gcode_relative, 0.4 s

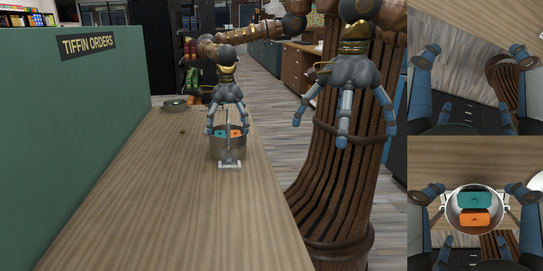R 537 68 140, 0 0 -100, -88 -48 0, 180, tips 0 -100 179, 99 0 179, 0 100 179, -100 0 179. L 377 539 278, 0 0 -100, 79 -61 0, 195, tips 0 110 179, 110 0 179, 0 -110 179, -110 0 179. Base. Camera 863 1109 537, -19 -91 -38, -97 23 -5

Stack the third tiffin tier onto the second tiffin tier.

T1 G91 G1 X-0.2 Y-1.5 Z95.9 A0.0 B0.0 C0.0 S180.9
